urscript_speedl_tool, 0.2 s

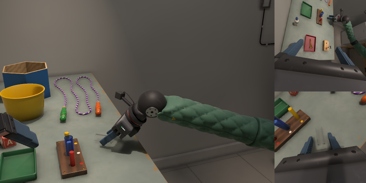R -104 498 884, -70 68 22, 29 0 96, 50. L -204 226 349, 12 66 74, 92 -36 17, 110. Camera 518, 0 35 94, 100 1 0

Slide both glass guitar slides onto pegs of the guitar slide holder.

speedl(in_tool([-0.001, 0.000, 0.002, 0.00, 0.00, 0.00]), a=5) # right
rq_move(213) # right
speedl(in_tool([-0.001, 0.000, -0.001, 0.00, 0.00, 0.00]), a=5) # left
rq_move(0) # left
